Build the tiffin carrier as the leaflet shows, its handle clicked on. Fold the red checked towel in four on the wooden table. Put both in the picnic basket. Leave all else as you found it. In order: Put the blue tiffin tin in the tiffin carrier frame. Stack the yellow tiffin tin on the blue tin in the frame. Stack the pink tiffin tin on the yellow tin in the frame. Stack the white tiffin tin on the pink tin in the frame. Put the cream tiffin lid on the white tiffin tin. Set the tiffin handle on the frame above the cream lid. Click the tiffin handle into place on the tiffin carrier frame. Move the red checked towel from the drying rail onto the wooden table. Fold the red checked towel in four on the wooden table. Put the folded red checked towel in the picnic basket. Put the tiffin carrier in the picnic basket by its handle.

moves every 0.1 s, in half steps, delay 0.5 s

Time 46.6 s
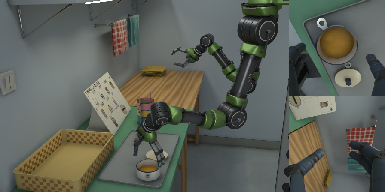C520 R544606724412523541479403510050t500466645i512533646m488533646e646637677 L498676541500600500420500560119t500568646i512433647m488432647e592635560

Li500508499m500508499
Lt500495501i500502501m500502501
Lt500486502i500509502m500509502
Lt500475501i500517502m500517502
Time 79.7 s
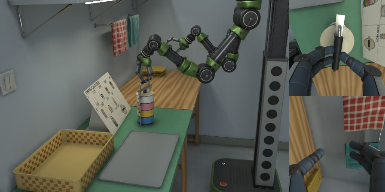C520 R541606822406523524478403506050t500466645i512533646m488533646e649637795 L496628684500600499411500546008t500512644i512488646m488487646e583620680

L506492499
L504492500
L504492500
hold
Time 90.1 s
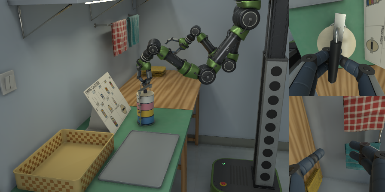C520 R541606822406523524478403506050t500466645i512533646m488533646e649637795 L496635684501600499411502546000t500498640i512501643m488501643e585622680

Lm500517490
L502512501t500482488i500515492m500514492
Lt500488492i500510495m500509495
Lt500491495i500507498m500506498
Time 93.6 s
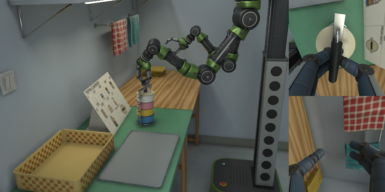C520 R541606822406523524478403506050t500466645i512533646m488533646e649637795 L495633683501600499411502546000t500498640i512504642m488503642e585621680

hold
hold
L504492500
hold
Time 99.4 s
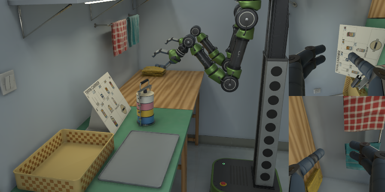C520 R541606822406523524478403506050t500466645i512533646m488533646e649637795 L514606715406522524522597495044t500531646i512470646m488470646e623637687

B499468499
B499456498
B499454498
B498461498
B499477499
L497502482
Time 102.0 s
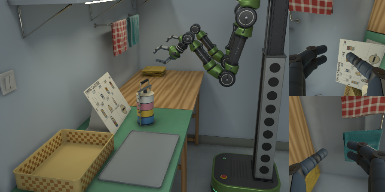C520 R539603845406521525479402506030t500478643i512524645m488524645e648635817 L512603741405521525520598495036t500527645i512473646m488473646e620635711

R386418493502500508500 L405418574502500508500
R389412488502500508500 L411412576502500508500
R394408487502500508500 L415408576502500508500
R399402483503500509500 L422402578502502508500
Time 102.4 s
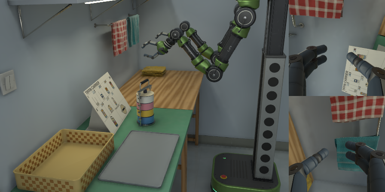C520 R517594846405517525484401504038t500472645i512527647m488527647e629627820 L493594752404517524516599496039t500529646i512472647m488472647e603627719

R404398479503500509500 L430398576502502508500
R414398478502500508500 L439398573502502508500
R426402479502498508500 L451404566502500508500
R447422483 L465422551
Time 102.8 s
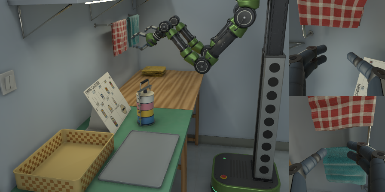C520 R497580845404512526488401503040t500471646i512528647m488528647e611615821 L476580765404512524512599497040t500529646i512472647m488472647e587614728

R467444488 L480444535501500506500
R485470493501500503500 L493468519
L500486507
hold
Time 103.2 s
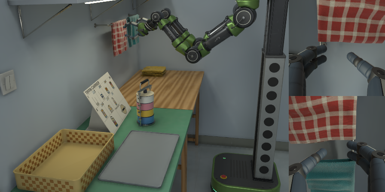C520 R481563841404507526493400502040t500471646i512528647m488528647e597600820 L465563778403507525507600498040t500529646i512472647m488472647e576599737

hold
R503498499
hold
hold
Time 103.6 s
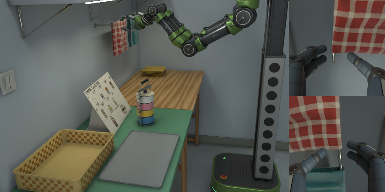C520 R477556840403505525495400501040t500471646i512528647m488528647e593594819 L462556783403505525505600498040t500529646i512472647m488472647e573593740

hold
L504498498
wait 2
R486500503t500502500i500499500m500499500 L486498503t500498500i500502500m500502500
R466500509t500505499i500496499m500496499 L466500509t500495499i500504499m500504499
R445502515t500501500i500499500m500499500 L445500515t500498500i500501500m500501500
R437502517t500504499i500496499m500496499 L434502517t500495499i500504499m500504499
R440502516t500501500i500498500m500498500 L436502518t500499500i500501500m500501500
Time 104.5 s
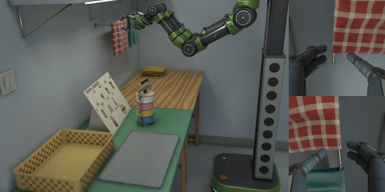C520 R476556840403505525495400501040t500471646i512528647m488528647e593594819 L462556783403505525505600498040t500529646i512472647m488472647e573593740

R449500513t500503500 L443502515t500496499i500504499m500503499
R459498512t500500501 L452500512t500501501i500500501m500500501
R469498508t500502500i500499500m500499500 L461500508
R480504506t500499500i500500501m500500501 L475506505
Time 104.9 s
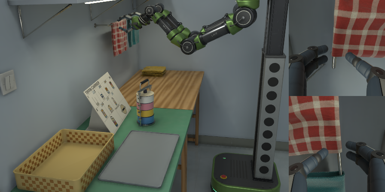C520 R468557842403505525495400501035t500474645i512526646m488526646e590589820 L454556785403505525505600498034t500526645i512474646m488475646e570587741

R492508502 L492516502t500501500
R503512499 L504516498
R508510498 L512510496
R512504496 L518498495
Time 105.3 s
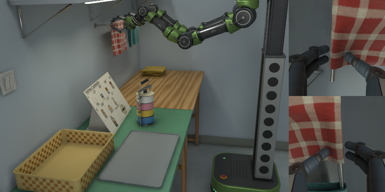C520 R460557845403505525495400501031t500476645i512524646m488524646e587581821 L444557788403505525505600498031t500524646i512476647m488476647e566579742

R515500495 L522494495
R515496495i500500499m500499499 L525494495
R515498495t500504500i500494499m500494499 L525498495t500496500i500506499m500506499
R511496498m500493499 L519498496t500495500
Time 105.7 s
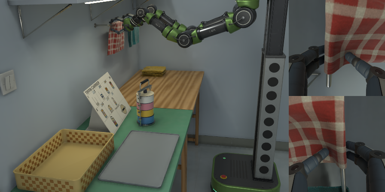C520 R459559845403505525495400501032t500475645i512524647m488524647e587581822 L443559788403505525505600498032t500525646i512475647m488476647e566579742

R508494498t500504500 L511496498t500495500i500507499
R503494499t500505500i500494499m500494499 L504494498t500495500i500507499m500507499
R500494500i500494499m500494499 L500494500t500495500i500506500m500506500
R500494500t500504500i500494500m500494500 L498492499t500495500i500506500m500506500
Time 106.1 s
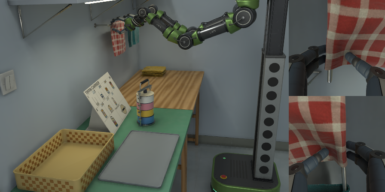C520 R460559844403505525495400501033t500475645i512525647m488525647e587583821 L446559787403505525505600499034t500525646i512475647m488474648e567581741

R503492499t500505500m500494500 L501492498t500495500i500506500m500506500
Ri500495500m500494500 Lt500495500i500506499m500507499
Rt500505500i500493499m500493499 Lt500495500i500507499m500507499
Rt500505500i500493499m500493499 Lt500495500m500507499
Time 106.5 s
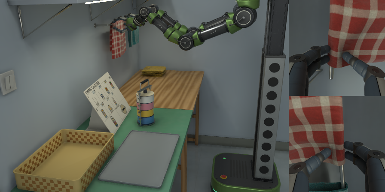C520 R461558844403505525495400501022t500481645i512520647m488520647e587583821 L447558787403505525505600499021t500518646i512480647m488480647e567583741

Rt500505500m500493499 Lt500495500i500506500
R500500500t500506500i500493499m500492499 Lt500494499i500506499m500507499
Rt500503499i500496499m500496499 Lt500494499i500507499m500503499
Rt500507497i500493497m500492497 Lt500496498i500505498m500504498
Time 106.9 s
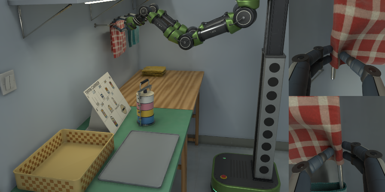C520 R461557844403505525495400501013t500486645i512516647m488516648e587582821 L447557787403505525505600499011t500513646i512485647m488484647e567582741

Rt500511495i500489496m500489496 Lt500494497i500507497m500507497
Rt500512495m500488496 Lt500491496i500510496m500510497
Lt500490496i500511496m500510497
R503500499 L500500500
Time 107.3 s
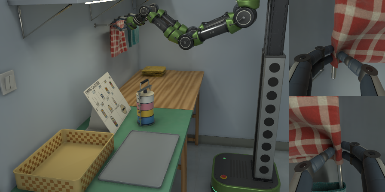C520 R462557844403505525495400501011t500487647i512515648m488515649e587582821 L448557787403505525505600498007t500510646i512486648m488485648e567582741

R506500499 L500500500
R508500498i500489496 L500500500
R508500498 L501500498
R508502498 L503500499
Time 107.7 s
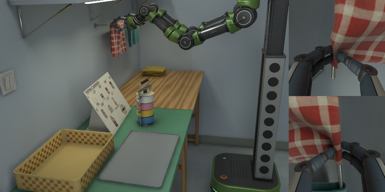C520 R461557844403505525495400501011t500487646i512515648m488515648e587582821 L448557787403505525505600498004t500508645i512487647m488486647e567582741

R508502498 L506500499
R508502498 L507500497
R509502497 L508500498
R509502497 L509498497
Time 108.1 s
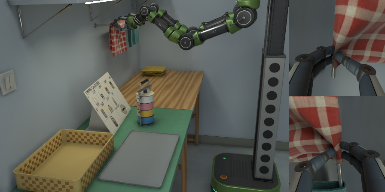C520 R463557844403505525495400501007t500489645i512513647m488514648e587583821 L449556787403505525505600499000t500504644i512489647m488489647e567583741

R511500498 L511498498
R508500498
Lm500506498
hold
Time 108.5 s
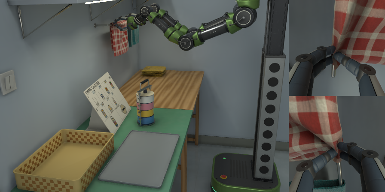C520 R464556844403505525495400501000t500493644i512509646m488512648e588584821 L449557786403505525505600498000t500504644i512490646m488490646e568583741

hold
hold
hold
R506498499
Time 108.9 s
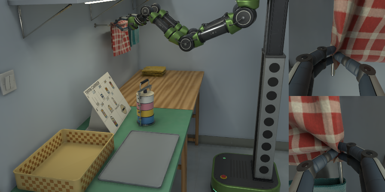C520 R465557843403505525495400501000t500494644i512508645m488508646e589586821 L450557786403505525505600498000t500504644i512491646m488490646e568585741

hold
hold
hold
hold
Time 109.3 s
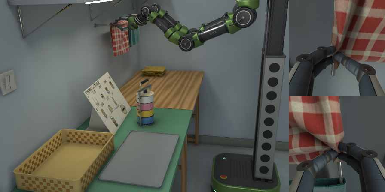C520 R465557843403505525495400501000t500494644i512508645m488508646e589586821 L450557786403505525505600498000t500504644i512491646m488491646e568585741

hold
hold
hold
hold
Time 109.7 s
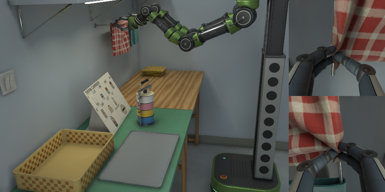C520 R465557843403505525495400501000t500494644i512508645m488508646e589586821 L450557786403505525505600498000t500504644i512491646m488491646e568585741

hold
R518508495497500493500 L517508496500502493500
R533520493496500488500t500510495i500492497m500491496 L533520493497502486500t500490495i500510496m500510496
R552534489494500480500t500516491i500487494m500486493 L554534487494500480500t500484491i500515493m500515493
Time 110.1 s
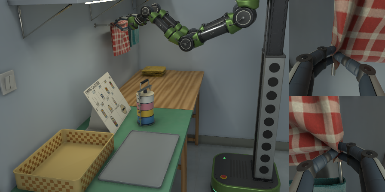C520 R465557843403505525495400501000t500494644i512508645m488508646e589586821 L450557786403505525505600498000t500504644i512491646m488491646e568585741

R564542486495500475500i500487494m500486493 L566544485495500475500i500516493
R567550484493500474500 L569554485493500474500t500484491
R566558485493500474500 L565560487493500474500
R560572488493500477500 L560572488493500477500
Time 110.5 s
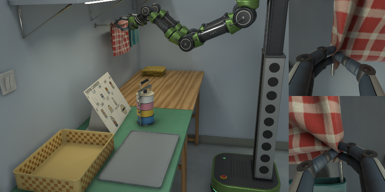C520 R467558843404508525492400502000t500495643i512508645m488508646e589587821 L452558786404508526508600498000t500504644i512491646m488491646e569586741

R554586490495500478500 L554586490495500478500
R548604492496500481500 L549604491496500481500
R545616493496500483500 L544618490496500483500
R544626495495500485500 L543626492495500485500
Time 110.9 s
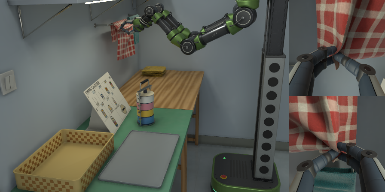C520 R476566841405521525480402506000t500495643i512507645m488507646e591591820 L462566784406521525521598495000t500503643i512492646m488491646e571590741

R544630495497500486500 L541630491497500486500
R543632496497500486500 L543630492497500486500
R543632496497500486500 L541632491497500486500
R543630496495500485500 L543630492495500485500
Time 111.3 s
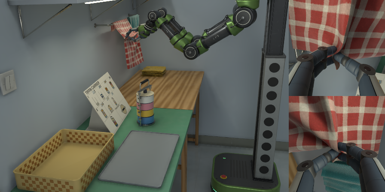C520 R486584839409535524467406509000t500495643i512507645m488507646e598602819 L471584782409535524534594491000t500503643i512492646m488491646e578601738

R544630495495500485500 L541630491495500485500
R549626494497500486500 L547626490497500486500
R556618491499500487500 L556620486497500486500
R570600488499500490500 L568602482
